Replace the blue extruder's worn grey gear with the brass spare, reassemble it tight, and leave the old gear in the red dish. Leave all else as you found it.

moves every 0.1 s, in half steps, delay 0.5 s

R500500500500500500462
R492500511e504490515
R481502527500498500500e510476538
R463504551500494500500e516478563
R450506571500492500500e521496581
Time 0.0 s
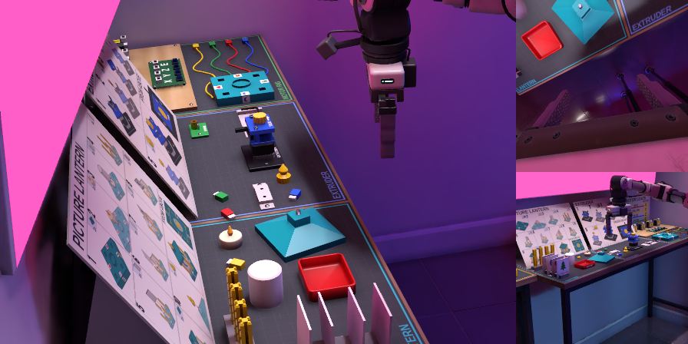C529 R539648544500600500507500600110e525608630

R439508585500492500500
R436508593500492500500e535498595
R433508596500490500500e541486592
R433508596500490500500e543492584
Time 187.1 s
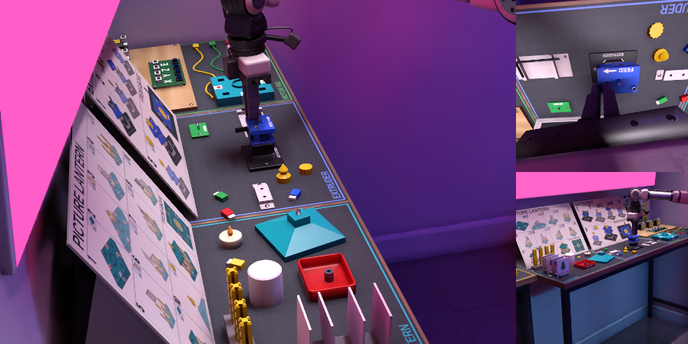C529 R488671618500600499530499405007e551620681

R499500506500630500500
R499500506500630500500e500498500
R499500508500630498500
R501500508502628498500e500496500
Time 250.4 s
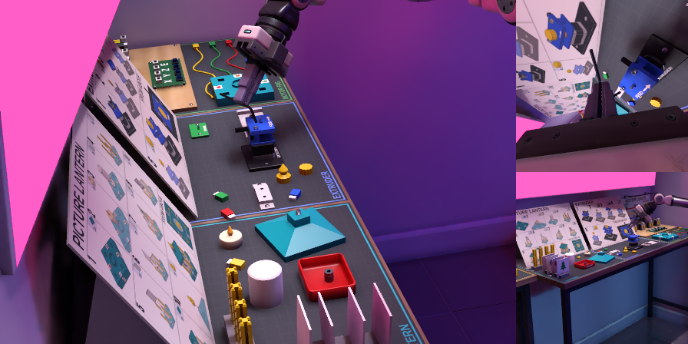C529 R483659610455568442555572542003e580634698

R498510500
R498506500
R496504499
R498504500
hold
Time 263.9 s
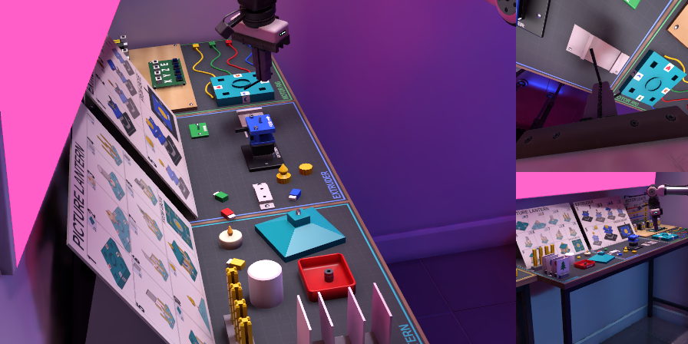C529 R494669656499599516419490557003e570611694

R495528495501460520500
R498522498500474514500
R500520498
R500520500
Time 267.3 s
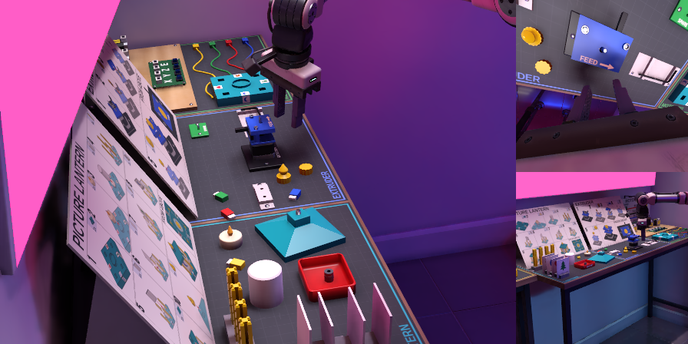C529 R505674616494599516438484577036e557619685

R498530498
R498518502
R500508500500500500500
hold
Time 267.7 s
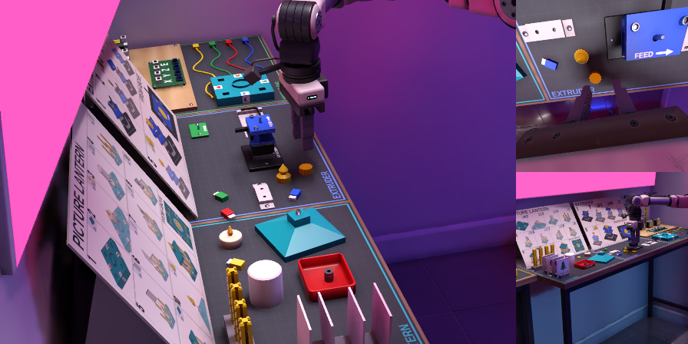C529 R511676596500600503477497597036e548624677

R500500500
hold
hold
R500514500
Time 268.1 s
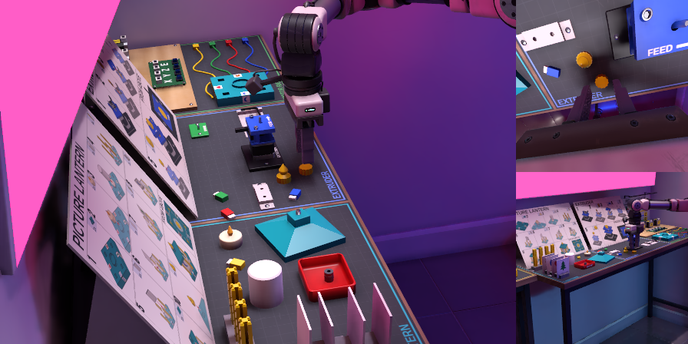C529 R511682595500600500484500599036e548629677

R500528500
R500532500
R498524500
R500516500
R500510500
hold
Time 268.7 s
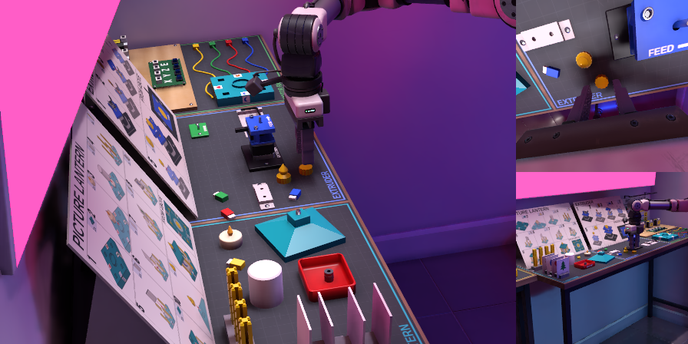C529 R511682595500600500484500599036e548630677

hold
hold
R500500500500500500464
hold
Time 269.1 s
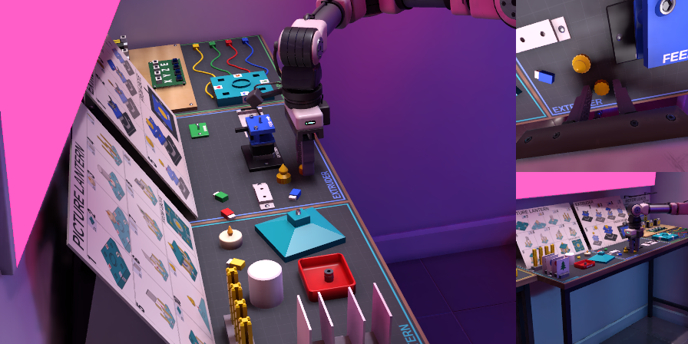C529 R511688595500600500484500599036e549633676

hold
hold
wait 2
R500488500
R500468500
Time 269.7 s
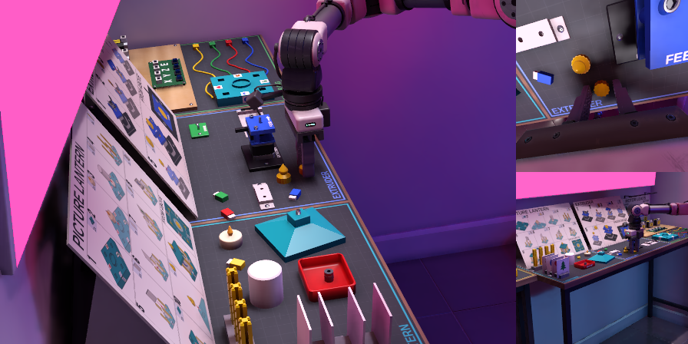C529 R511688595500600500484500599029e549633676

R498440502
R493416507e495454503
R476408520e497448504
R453416539e503454507
R434434556e507462509
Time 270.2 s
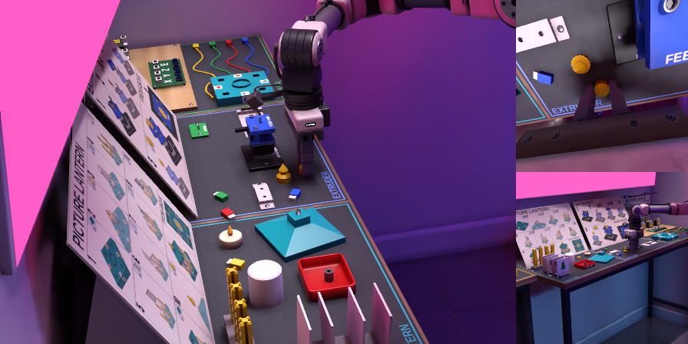C529 R511688595500600500484500599024e549633677

R424450564
R431470559
R448490544
R469514527
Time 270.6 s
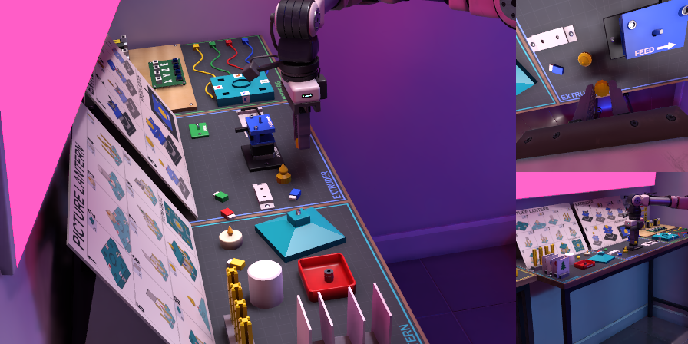C529 R509673597500600500484500599024e548625677

R486522512
R495520503
R500512498
R500506500
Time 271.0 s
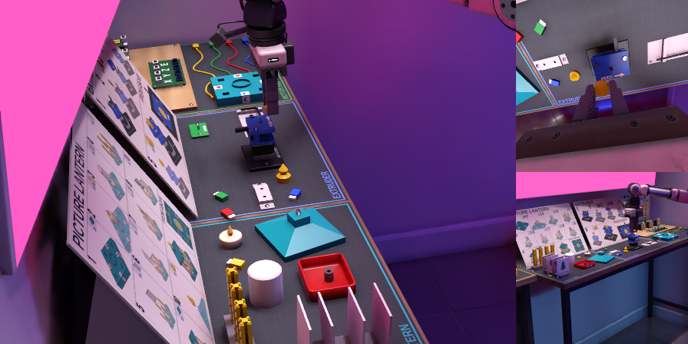C529 R495662609500600499484501599024e549619679

hold
hold
hold
R500504498
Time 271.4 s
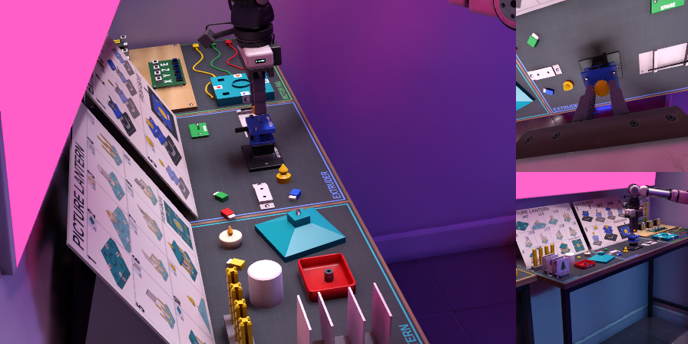C529 R491665612500600500484500599024e549621679

R501510496
R501510496
R502508498
hold
hold
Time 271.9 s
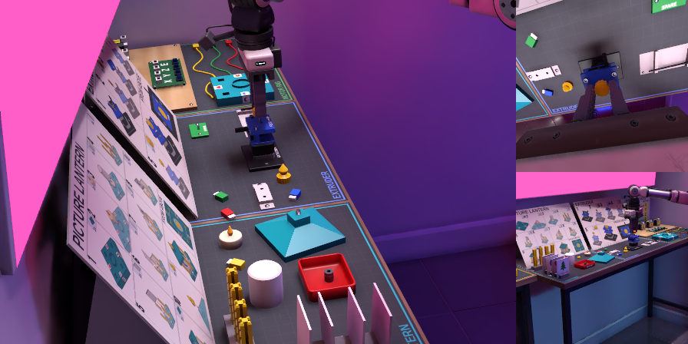C529 R491666612500600500484500599024e549622679

hold
R500500500
hold
R500502500
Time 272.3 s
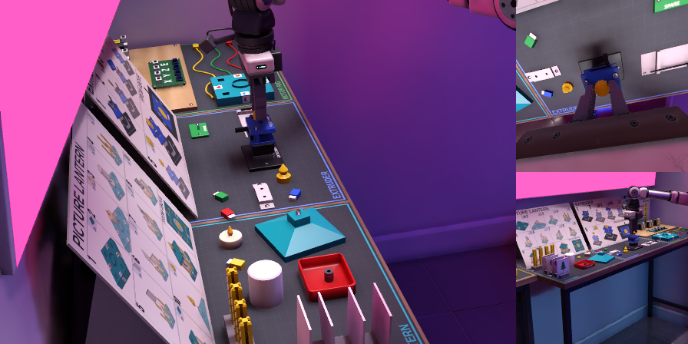C529 R491667612500600500484500599024e549622679

R500508500
R500512500
R500514500e500500500
R500514500
R500520500
R500524500
R500530500
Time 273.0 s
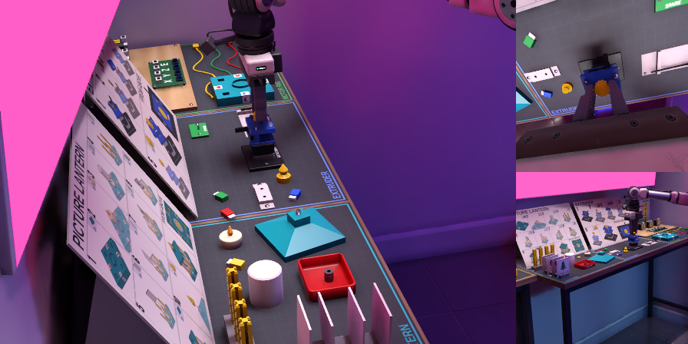C529 R491668612500600500484500599024e549623679

R502530498
hold
hold
hold
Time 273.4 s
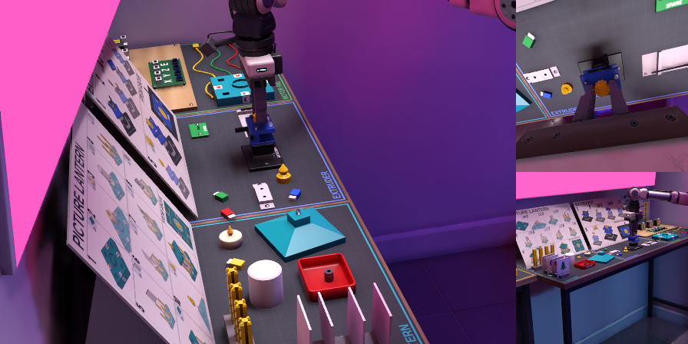C529 R491669612499600500484500599024e550623679

hold
R500518500
R500512500
R500506498
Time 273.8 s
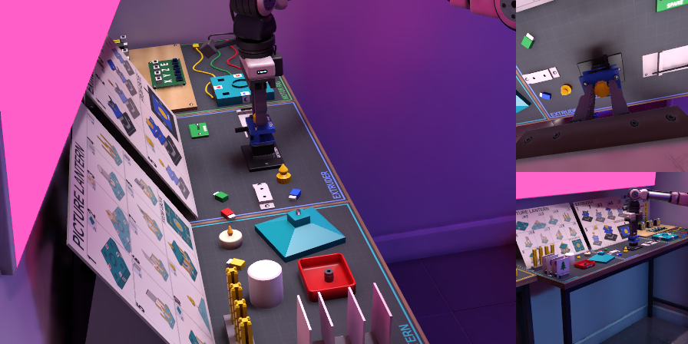C529 R491670612499600500484500599024e550623679

R500502498
R500498498
hold
R500496498
hold
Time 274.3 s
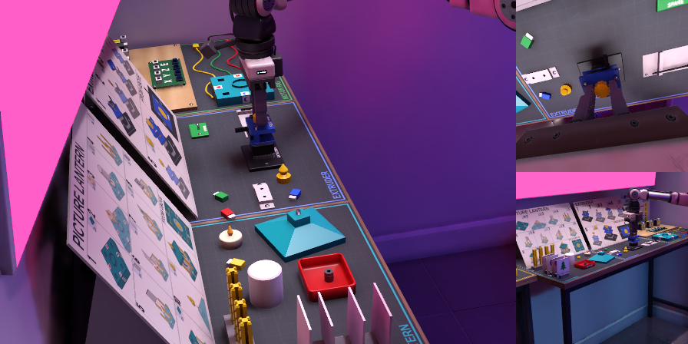C529 R491670612499600500484500599024e550623679

hold
R500496500500500500536
hold
hold
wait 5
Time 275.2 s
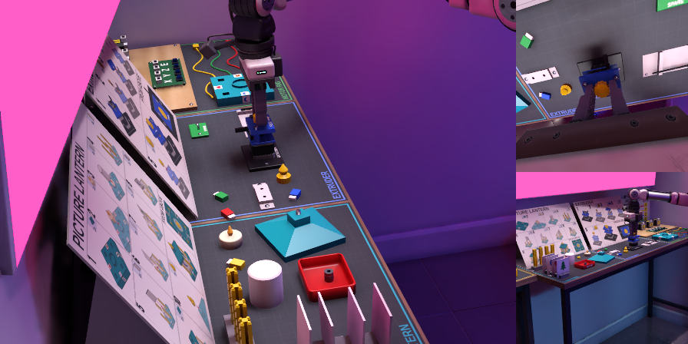C529 R491670612500600500484500599024e550623679

R502492500
R504476501
R510456502
R522442504e514444513
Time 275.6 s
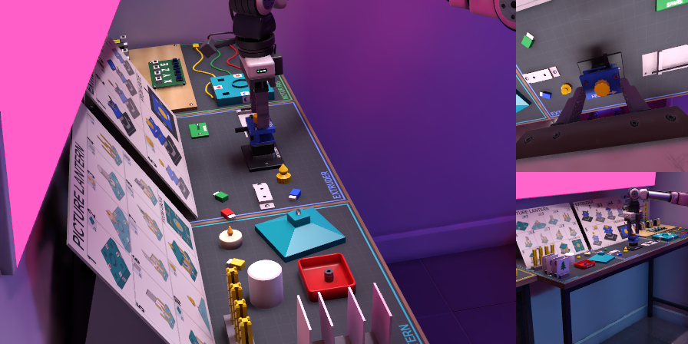C529 R492669612500600500485500599060e550623679

R534436506e521432518
R543438509e527444521
R543448509e525466518
R535462508e522468514
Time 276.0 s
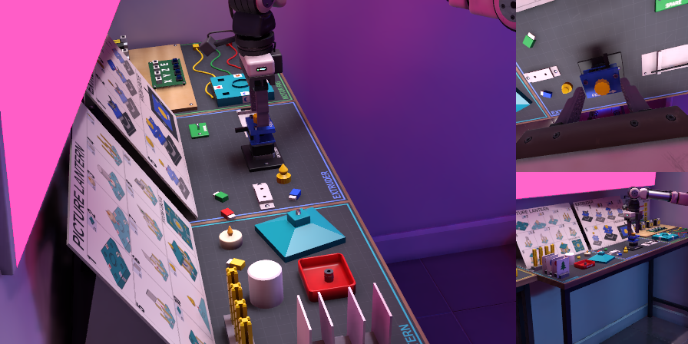C529 R492667612500600500484500599060e549622679

R522474504e517468509
R510488502
hold
hold
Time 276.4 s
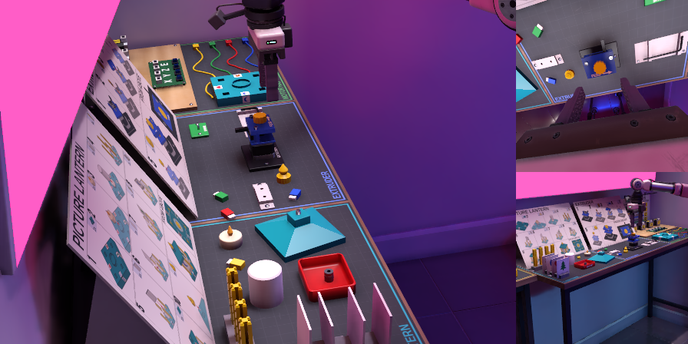C529 R498655613499600500484500599060e553612682

hold
hold
hold
hold
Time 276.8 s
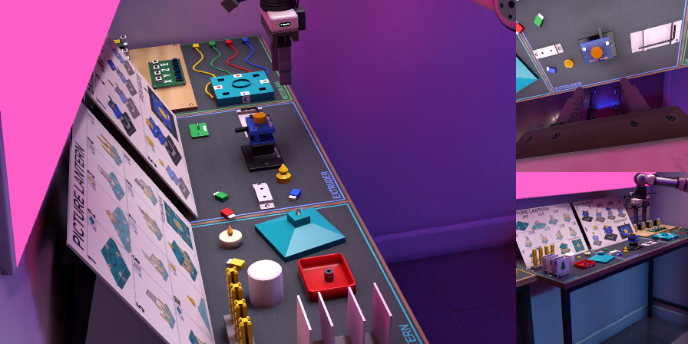C529 R503649614500600500484500599060e557606684

hold
hold
hold
hold
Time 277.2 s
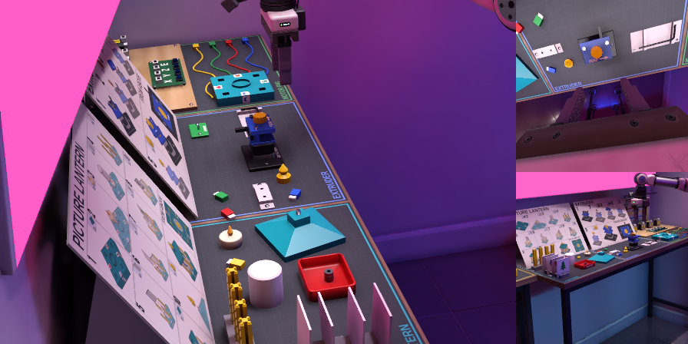C529 R503650614500600500484500599060e557606684

hold
hold
hold
hold
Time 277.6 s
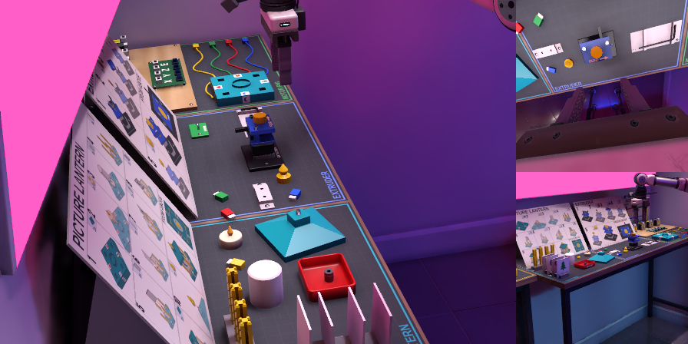C529 R503650614500600500484500599060e557606684

done
